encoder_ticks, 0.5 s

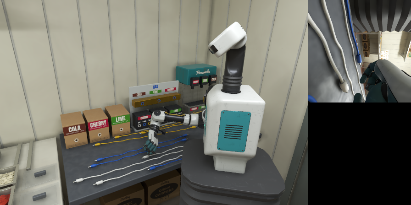R joints -1 45 101 100 -83 -138, 389 -265 44, 57 46 -68, -63 78 0, 12, tips 17 28 106, 18 66 108, 6 43 74, -10 40 66, -21 39 59. Torso joints 390. Base. Camera 134 723 753, 19 -92 -35, -98 -20 0
2041,2556,3201,3188,1107,482,12,17,28,106,18,66,108,6,43,74,-10,40,66,-21,39,59,390,0,0,2048

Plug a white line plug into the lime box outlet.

2060,2523,3177,3162,1072,464,12,17,27,106,17,66,108,6,44,74,-10,40,66,-21,40,60,390,0,0,2048
